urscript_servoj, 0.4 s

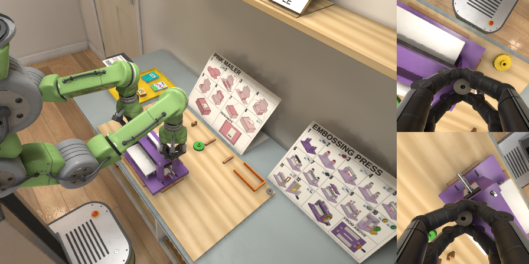R joints 0 -27 66 68 129 136 -15, 445 -195 154, 1 0 -100, -82 58 0, 0, tips 20 0 143, 18 5 147, -18 4 146, -18 -2 144. L joints -33 -25 66 66 51 -135 20, 391 -5 153, 0 0 -100, -44 90 0, 0, tips 19 3 145, 18 -6 146, -18 -5 145, -18 4 146. Torso joints 822. Base. Camera 117 -642 895, 47 48 -74, 77 -63 9
servoj([-0.0081, -0.4628, 1.1478, 1.1869, 2.2503, 2.3740, -0.2684]) # right
rq_move(255) # right
set_thumb([0.020, 0.000, 0.143]) # right
set_index([0.018, 0.005, 0.147]) # right
set_middle([-0.018, 0.004, 0.146]) # right
set_ring([-0.018, -0.002, 0.144]) # right
servoj([-0.5797, -0.4403, 1.1532, 1.1486, 0.8837, -2.3646, 0.3448]) # left
rq_move(255) # left
set_thumb([0.019, 0.003, 0.145]) # left
set_index([0.018, -0.006, 0.146]) # left
set_middle([-0.018, -0.005, 0.145]) # left
set_ring([-0.018, 0.004, 0.146]) # left
set_torso([0.822])
set_base([0.000, 0.000, 0.0000])

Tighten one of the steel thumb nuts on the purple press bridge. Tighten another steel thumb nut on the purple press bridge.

servoj([-0.0068, -0.3842, 0.9915, 1.3174, 2.1703, 2.4856, 0.5292]) # right
set_thumb([0.019, 0.027, 0.123]) # right
set_index([0.018, -0.039, 0.108]) # right
set_middle([-0.018, -0.040, 0.108]) # right
set_ring([-0.018, 0.039, 0.109]) # right
servoj([-0.5807, -0.3837, 1.0335, 1.2530, 0.9426, -2.4450, -0.4826]) # left
set_thumb([0.018, -0.027, 0.123]) # left
set_index([0.018, 0.039, 0.107]) # left
set_middle([-0.018, 0.037, 0.110]) # left
set_ring([-0.018, -0.039, 0.109]) # left
set_base([0.000, 0.000, 0.0002])
